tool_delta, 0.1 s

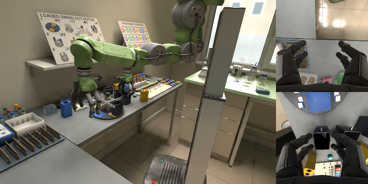R -53 445 1138, -1 100 0, -75 -1 66, 51, tips 18 -33 146, 18 33 146, -18 34 146, -18 -33 146. L -197 341 656, 0 100 0, 82 0 -57, 87, tips 18 52 147, 18 -51 146, -18 -51 147, -18 51 147. Base. Camera 527, 2 35 94, 100 -7 0

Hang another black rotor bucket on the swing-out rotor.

R500500500500500500495t500505500i500496500m500496500r500504500 L500500500500500500501t500500500i500500500m500499500r500500500 B500500500
